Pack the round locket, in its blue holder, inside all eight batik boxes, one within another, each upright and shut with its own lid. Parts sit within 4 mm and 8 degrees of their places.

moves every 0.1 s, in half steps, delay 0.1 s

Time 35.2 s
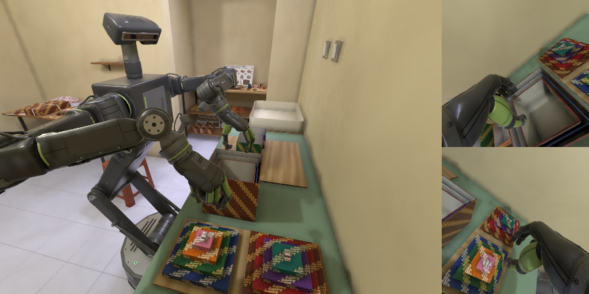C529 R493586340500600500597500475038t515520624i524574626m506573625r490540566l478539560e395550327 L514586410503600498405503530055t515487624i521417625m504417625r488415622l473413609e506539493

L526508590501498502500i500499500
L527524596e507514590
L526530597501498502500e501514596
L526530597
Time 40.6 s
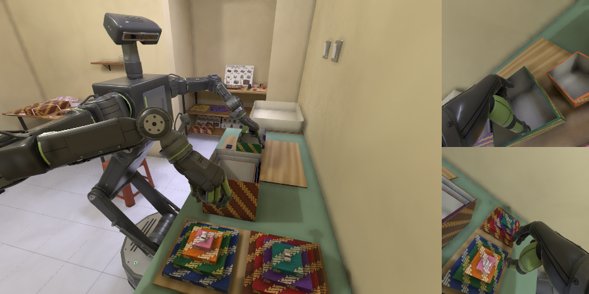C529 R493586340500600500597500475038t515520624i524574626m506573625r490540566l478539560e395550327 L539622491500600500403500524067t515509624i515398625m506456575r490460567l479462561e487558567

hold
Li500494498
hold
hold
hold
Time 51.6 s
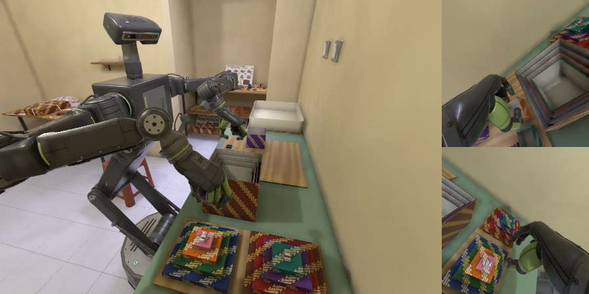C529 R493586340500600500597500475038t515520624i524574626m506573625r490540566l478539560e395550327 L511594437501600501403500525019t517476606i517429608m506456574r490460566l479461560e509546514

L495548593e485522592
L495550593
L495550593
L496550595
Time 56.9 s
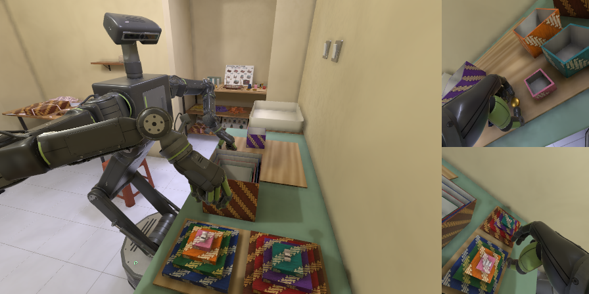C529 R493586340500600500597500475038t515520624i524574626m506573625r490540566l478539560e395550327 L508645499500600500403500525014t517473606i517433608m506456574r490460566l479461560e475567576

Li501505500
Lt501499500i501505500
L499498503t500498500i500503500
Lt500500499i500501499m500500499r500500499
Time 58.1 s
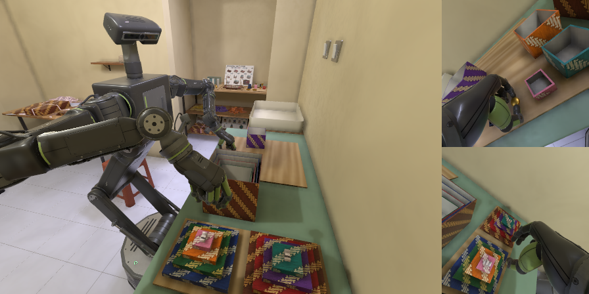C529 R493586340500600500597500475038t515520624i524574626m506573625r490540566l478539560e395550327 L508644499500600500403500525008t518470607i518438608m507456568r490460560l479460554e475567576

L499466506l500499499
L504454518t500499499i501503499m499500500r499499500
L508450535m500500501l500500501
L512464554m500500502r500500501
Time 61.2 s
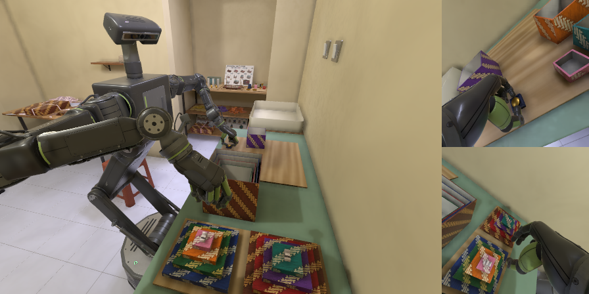C529 R493586340500600500597500475038t515520624i524574626m506573625r490540566l478539560e395550327 L512643516500600500403500524014t518474607i518434608m506456567r490459560l479460554e461559585

Lt499502499m500500505r500500503l500500503
Li500499500m500500504
Lm500500503r500500502l500500502
Li500501500r500500502
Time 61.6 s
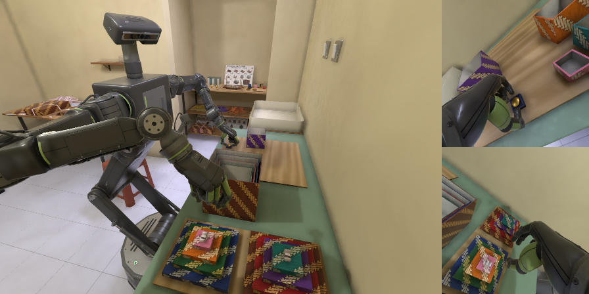C529 R493586340500600500597500475038t515520624i524574626m506573625r490540566l478539560e395550327 L512643516500600500403500524021t516478606i517428607m506456573r490459563l478460557e461559585

Ll500500501
Lr500500502
Lr500501501
L498492501t499510505i498489507l501501501
L498482501t499515513i498479517
L500462500t499522517i499475516
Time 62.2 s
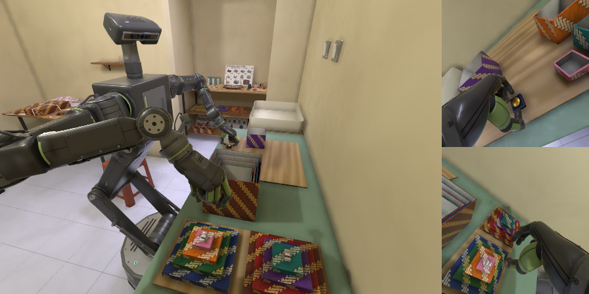C529 R493586340500600500597500475038t515520624i524574626m506573625r490540566l478539560e395550327 L512642516500600500403500524029t516483610i515422613m506456574r490460566l479460559e461559585

L500438500t501522511
L499420503t501513505i501493501
L501408502t499505501i500497500
L515412505t499502500
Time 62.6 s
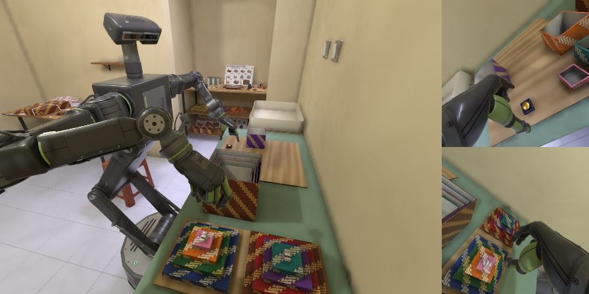C529 R493586341500600500597500475038t515520624i524574626m506573625r490540566l478539560e395550327 L512627516500600500403500524064t516507625i515400625m506456574r490460566l479461559e456556587

L537428510498498501500
L562448516
L585466522500496500500
L598478524
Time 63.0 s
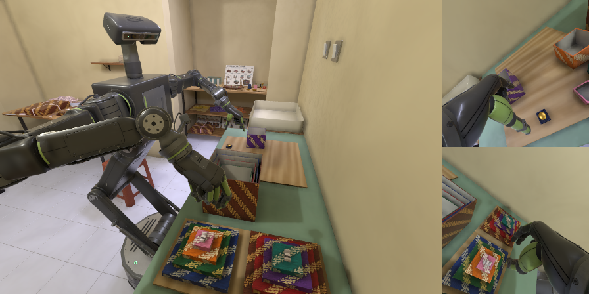C529 R492586340500600500597500475038t515520624i524574626m506573625r490540566l478539560e395550327 L522613519500600500403500523065t515508624i515400626m506456574r490460566l479461559e455554588

L600482524500496500500
L595486523500496500500e551500480
L585496522501496497500e545498481
L567506520501496497500e536500482
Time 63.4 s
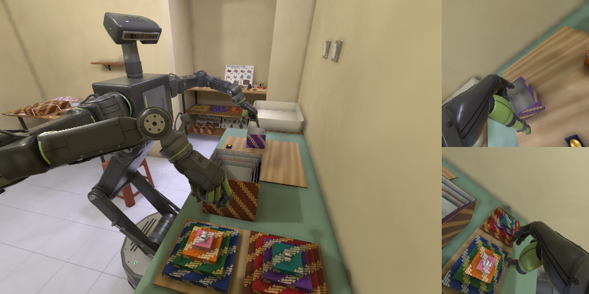C529 R493586341500600500597500475038t515520624i524574626m506573625r490540566l478539560e395550327 L544610523499600500402499520065t515508624i515400626m506456574r490460566l479461559e465555583

L546514513
L529512508
L513508506
hold
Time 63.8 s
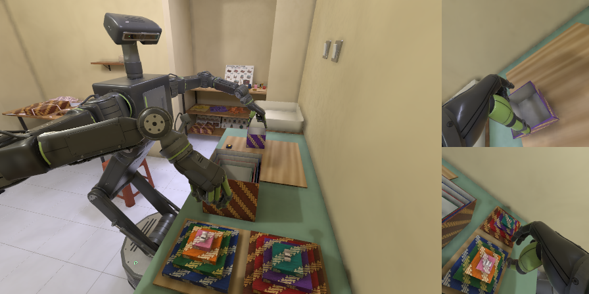C529 R493586341500600500597500475038t515520624i524574626m506573625r490540566l478539560e395550327 L554613526500600500402500519065t515508624i515400626m506456574r490460566l479461559e471555580

hold
L498498501
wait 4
Lt500501500i500497499
Lt500502499i500496498
Lt500503499i500495498
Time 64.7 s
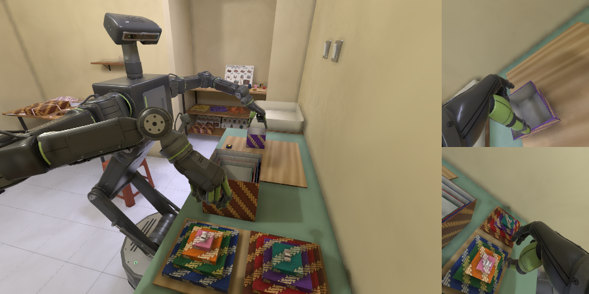C529 R493586341500600500597500475038t515520624i524574626m506573625r490540566l478539560e395550327 L554614526500600500402500519065t515508624i515400626m506456574r490460566l479461559e472555580

Lt500503499i500495498
hold
hold
hold
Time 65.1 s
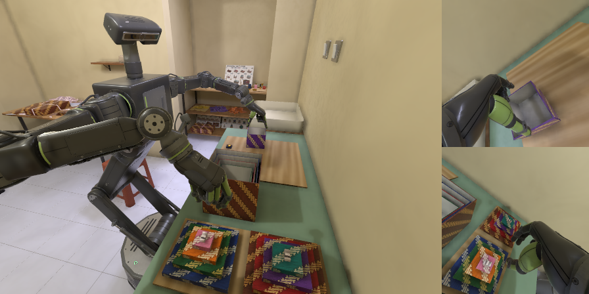C529 R493586340500600500597500475038t515520624i524574626m506573625r490540566l478539560e395550327 L554614526500600500402500519069t515512623i515399625m506456574r490460566l479461559e472555580

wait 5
Lt500487501i500507500
Lt500483501i500511500
Lt500485501
Lt500496500i500501500
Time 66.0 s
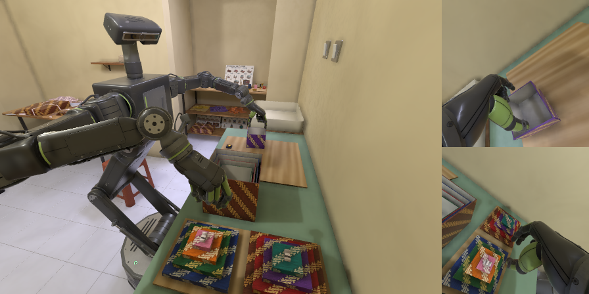C529 R493586341500600500597500475038t515520624i524574626m506573625r490540566l478539560e395550327 L554614526500600500402500519051t515498624i515409626m506456574r490460566l479461559e472555580

Lt500484500i501515500m500500498r500500499l500500499
Lt500497500i500502500m500501500r499500500l500500501
Lt500486499i500513499m500500499r500499499l500500499
Lt500506500i500495500m500500501r500500501l500500501
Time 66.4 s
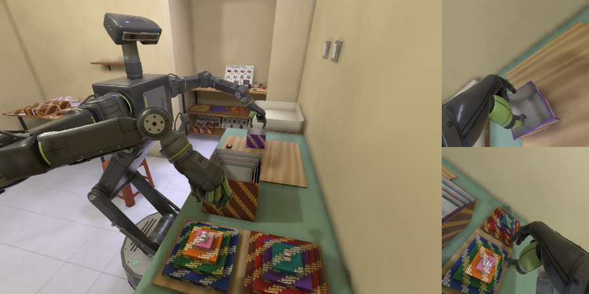C529 R493586341500600500597500475038t515520624i524574626m506573625r490540566l478539560e395550327 L554614526500600500402500519037t515489625i515416626m506457573r490460565l479461559e472555580

Li500496500
Li500493500
hold
hold
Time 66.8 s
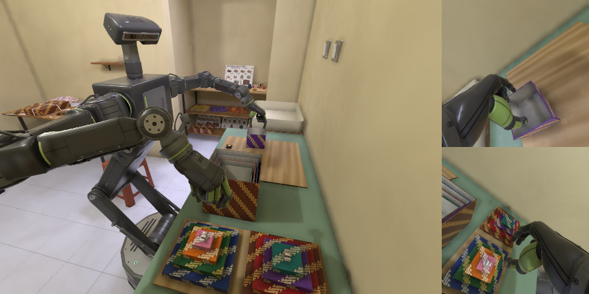C529 R493586341500600500597500475038t515520624i524574626m506573625r490540566l478539560e395550327 L554614526500600500402500519044t515494625i515413626m506456574r490460566l479461560e472555580

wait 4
L498500501
L498510504500498500500
L496520505500496500500
L497526502
L497528502
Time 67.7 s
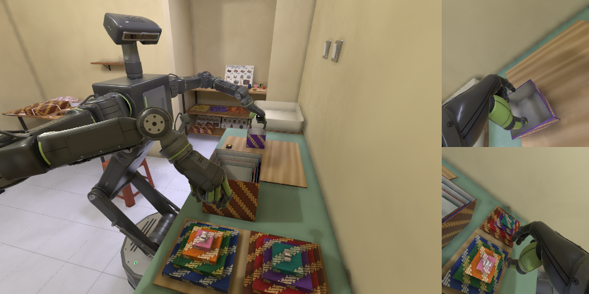C529 R493586340500600500597500475038t515520624i524574626m506573625r490540566l478539560e395550327 L554616527500600500402500517044t515494625i515413626m506456574r490460566l479461560e472556580

L498528501
L498524501
L497514499
L497504499
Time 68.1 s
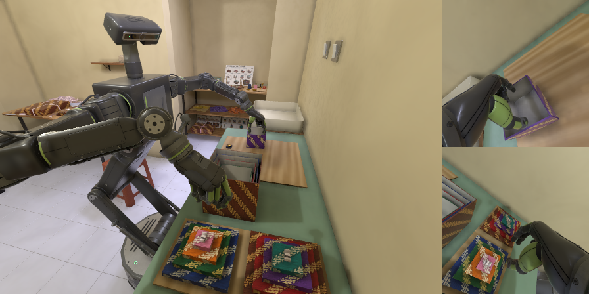C529 R493586341500600500597500475038t515520624i524574626m506573625r490540566l478539560e395550327 L554623527500600500401500517044t515494625i515413626m506456574r490460566l479461560e472557579

hold
hold
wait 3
Lt500506500i500493500
Li500492500
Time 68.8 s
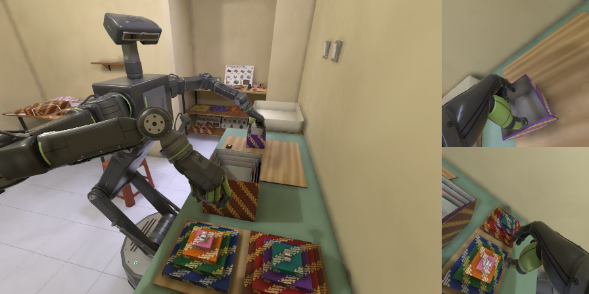C529 R493586340500600500597500475038t515520624i524574626m506573625r490540566l478539560e395550327 L554623527500600500401500517044t515494625i515413626m506456574r490460566l479461560e472558579

Li500493500
Lt500506499i500494499
Li500494498
Lt499508499i500493498
Lt499509499
Lt499510499i499491499
Li500490498
Lt500510498l501501495
hold
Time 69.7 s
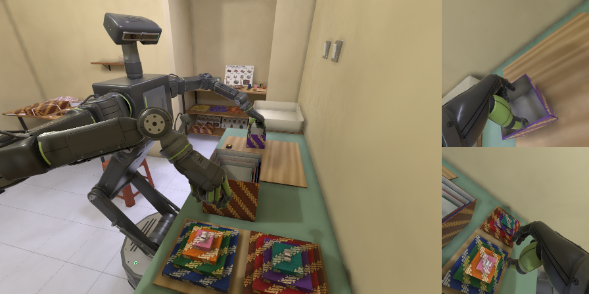C529 R493586340500600500597500475038t515520624i524574626m506573625r490540566l478539560e395550327 L554623527500600500401500517048t515496625i515409626m506456574r490460566l479461560e472558579

hold
hold
L498500501t499511499
hold
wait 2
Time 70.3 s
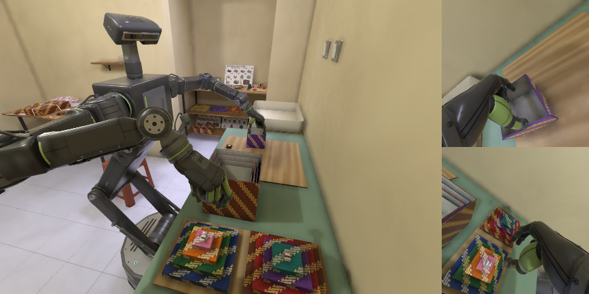C529 R493586340500600500597500475038t515520624i524574626m506573625r490540566l478539560e395550327 L554623527500600500401500517048t515496625i515410626m506456574r490460566l479462555e473558579

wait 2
L498492501
L498484501
L497466499
L497452495
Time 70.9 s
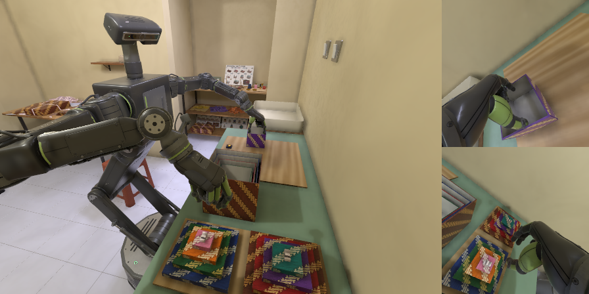C529 R493586341500600500597500475038t515520624i524574626m506573625r490540566l478539560e395550327 L554621527500600500401500517048t515496625i515410626m506456574r490460566l479462555e472557579

L491440478
L483438458
L477444434500502500500
L471454417
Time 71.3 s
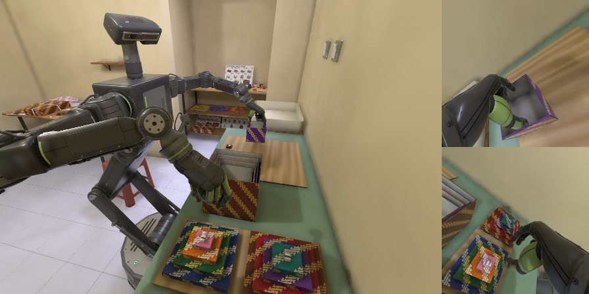C529 R493586341500600500597500475038t515520624i524574626m506573625r490540566l478539560e395550327 L551609520500600500401500517048t515496625i515410626m506456574r490460566l479462555e473555579

L468458407e543488471
L468460407e549486465
L468460407500502500500e549486458
L466460408e554486450
